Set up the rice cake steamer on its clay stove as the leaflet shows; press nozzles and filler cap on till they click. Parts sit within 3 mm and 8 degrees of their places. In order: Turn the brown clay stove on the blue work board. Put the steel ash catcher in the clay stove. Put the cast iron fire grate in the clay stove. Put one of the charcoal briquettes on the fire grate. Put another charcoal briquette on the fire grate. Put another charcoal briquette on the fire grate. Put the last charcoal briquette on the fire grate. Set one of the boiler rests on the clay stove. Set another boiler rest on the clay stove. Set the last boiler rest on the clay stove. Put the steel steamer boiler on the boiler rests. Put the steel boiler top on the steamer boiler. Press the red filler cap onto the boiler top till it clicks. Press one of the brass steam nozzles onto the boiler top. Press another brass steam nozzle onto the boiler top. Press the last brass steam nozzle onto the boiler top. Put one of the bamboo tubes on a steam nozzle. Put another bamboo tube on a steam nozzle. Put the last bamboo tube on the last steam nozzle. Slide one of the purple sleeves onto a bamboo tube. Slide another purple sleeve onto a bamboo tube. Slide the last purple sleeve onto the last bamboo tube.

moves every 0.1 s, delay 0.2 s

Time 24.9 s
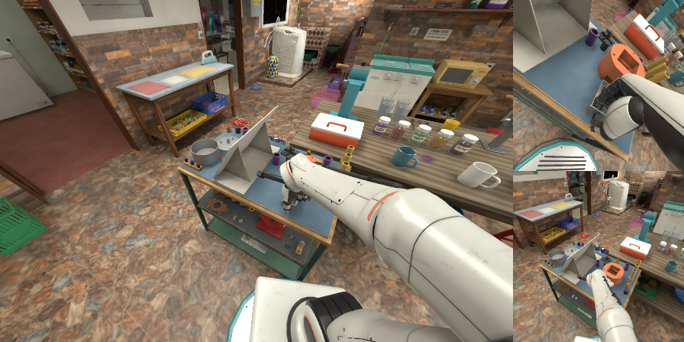C545 R534650352493599484547517587020t521547676i534588678m510588678r486561580l469559572e547533241

hold
R500499500
R500499499500500500500
R500500499
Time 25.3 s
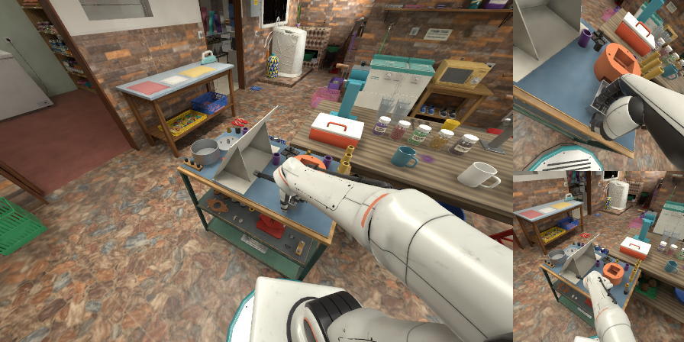C545 R533651353492599488551514585020t521547676i534588678m510588678r486561580l469559572e548533242

R501502500499500500500
R501503501497500500500
R501504501496500500500
R500504500497499500500
hold
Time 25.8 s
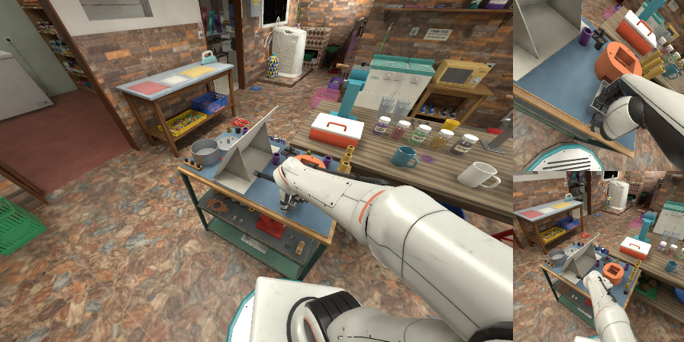C545 R533652353492598484551518584020t521547676i534588678m510588678r486561580l469559572e547533245

hold
hold
hold
R501499500
R502499502
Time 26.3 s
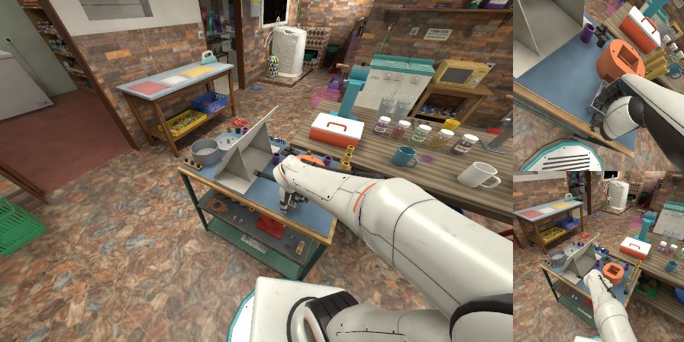C545 R533653353492598483551519584020t521547676i534588678m510588678r486561580l469559572e547533245

R503499504
R503499505
R503499505
R503499504t502521493m498485493
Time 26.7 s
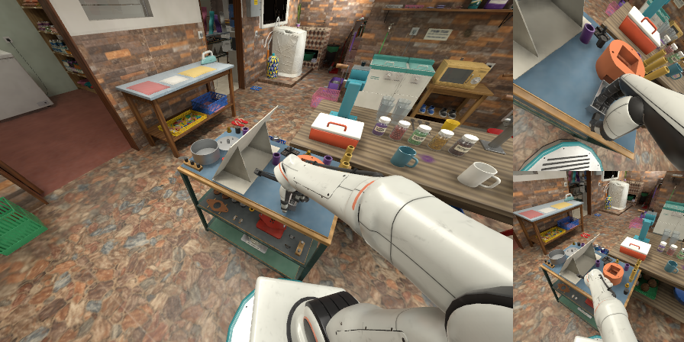C545 R534653355492598483551519584020t521547676i534588678m510588678r486561580l469559572e546533247

R503499504
R504499504
R504499505
R500499500
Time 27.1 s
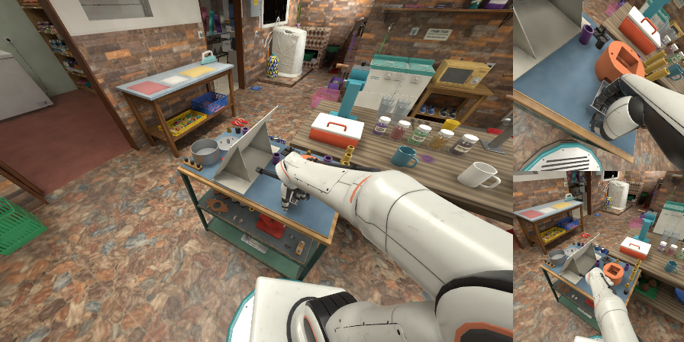C545 R535653356492598483551519584020t521546676i534587678m508586678r486561580l469559572e546533248

Rt502524493i499492497m500489495
hold
hold
hold
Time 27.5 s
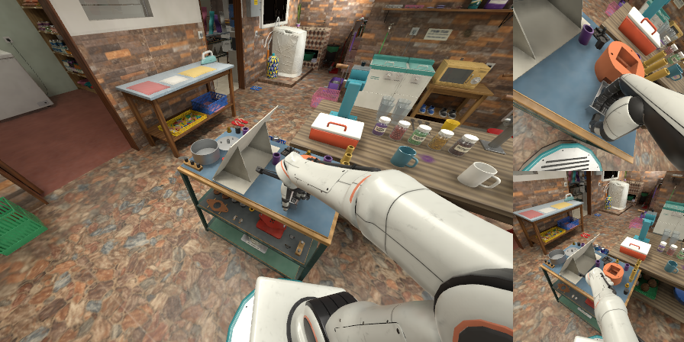C545 R535653356492598483551519584020t521545676i534587678m509586678r486561580l469559572e546533248

hold
R498499496
R496499493
R497499494i498489497m500487494
hold
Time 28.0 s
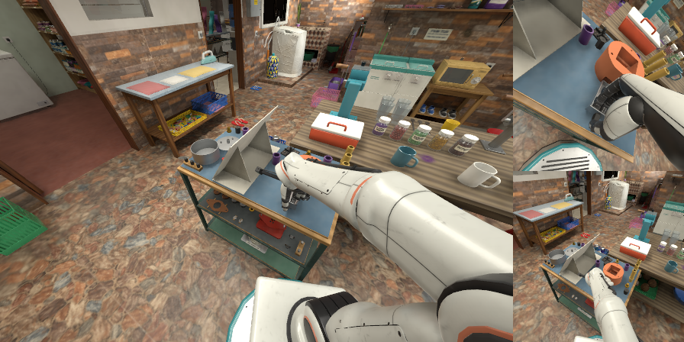C545 R534652355492598483551518584019t521546676i534587678m509586678r486561580l469559572e546533247

hold
hold
R502499500
R503498501
R504497502
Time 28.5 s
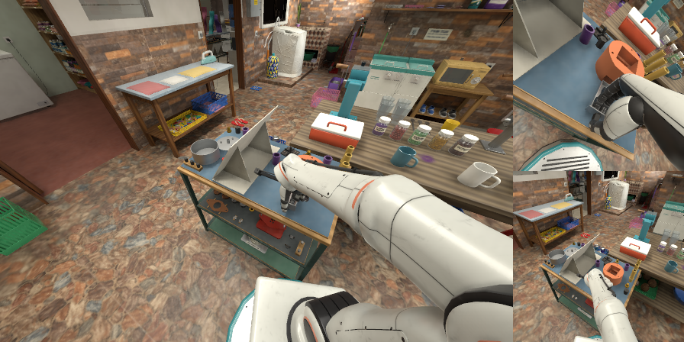C545 R534652354492598483551519584019t521546676i534587678m510586678r486561580l469559572e546533246

R505497503
R504498504
R504498504
R504499504
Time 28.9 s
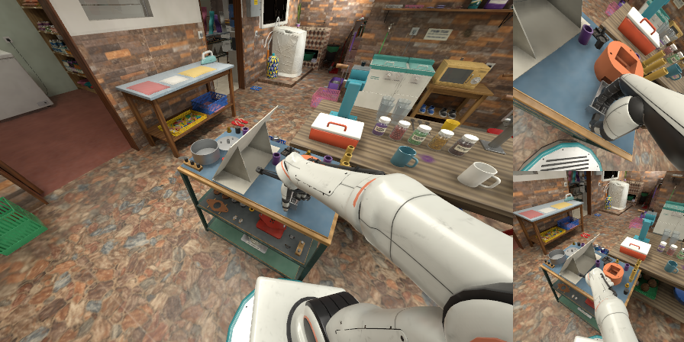C545 R535652355492598483551519584019t521546676i534587678m510586678r486561580l469559572e546533247

R500499500
hold
hold
hold
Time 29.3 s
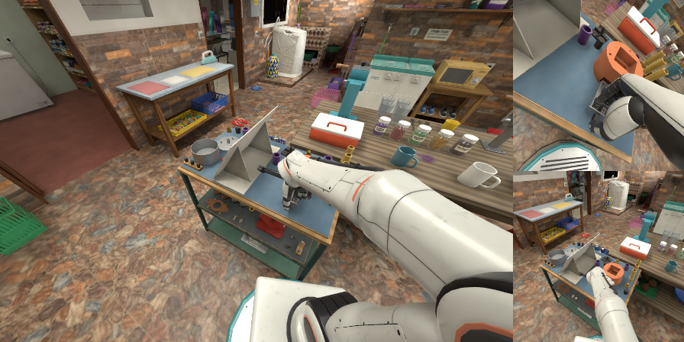C545 R536651356492598483551519584019t521545677i534586678m510585677r486561580l469559572e546533247

hold
hold
R498499496
R497499492
R498499494
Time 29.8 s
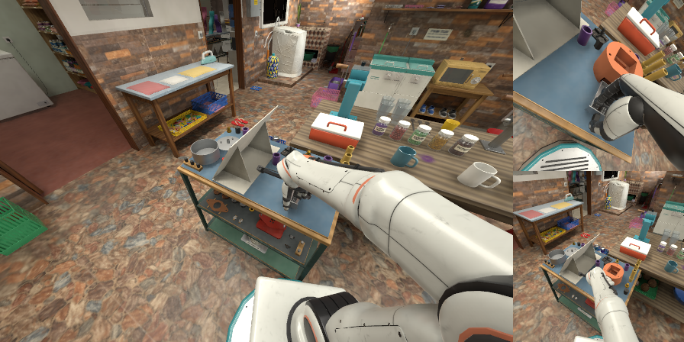C545 R535651356492598483551519584019t521545677i534586678m510585677r486561580l469559572e546533247

hold
hold
hold
R502500501
R504501502
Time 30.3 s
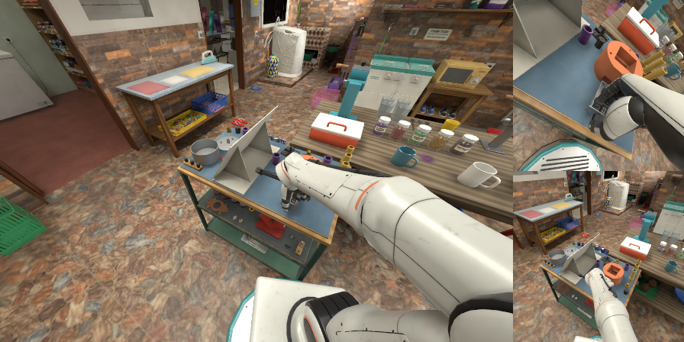C545 R535651354492598483551519584019t521545677i534586678m510585677r486561580l469559572e546533245

R505501503
R504500503
R504500504
R504500505
